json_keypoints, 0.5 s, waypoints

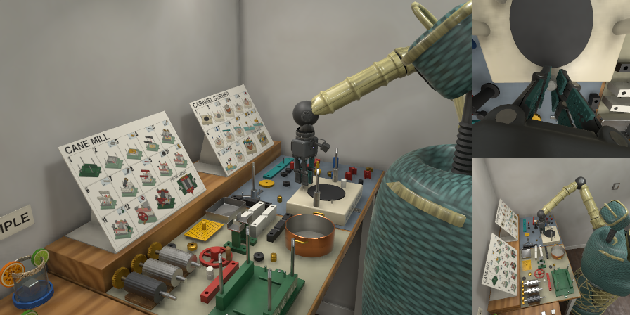R 661 -180 84, -1 0 -100, -18 98 0, 13. Base. Camera -284 712 632, 79 -51 -34, -55 -83 -3
{"arm": {"points": [661.4, -180.2, 204.0, 663.5, -196.5, 83.9, 657.5, -163.8, 84.0]}, "base": [0.0, 0.0, 0.000]}

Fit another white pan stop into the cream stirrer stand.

{"arm": {"points": [661.2, -179.9, 191.1, 662.9, -194.8, 71.2, 657.5, -165.9, 71.1]}, "base": [0.0, 0.0, -0.001]}
